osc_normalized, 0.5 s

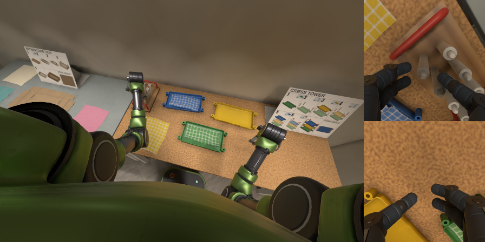R 438 -371 123, 1 0 -100, -82 57 0, 20, tips 0 -19 145, 12 18 146, -12 18 146. L 611 440 117, 0 0 -100, 72 70 0, 38, tips 0 28 145, 12 -27 147, -12 -27 147. Base. Camera 96 15 846, 45 10 -89, 22 -97 0

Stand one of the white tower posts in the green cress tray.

[0.000, 0.000, 0.000, 0.000, 0.000, 0.000, 0.69, 0.000, 0.000, 0.000, 0.000, 0.000, 0.000, 0.000, 0.000, 0.000, -0.001, 0.000, -0.098, 0.000, 0.000, 0.000, 0.40, 0.000, 0.000, 0.000, 0.000, 0.000, 0.000, 0.000, 0.000, 0.000, 0.000, 0.000, 0.000]
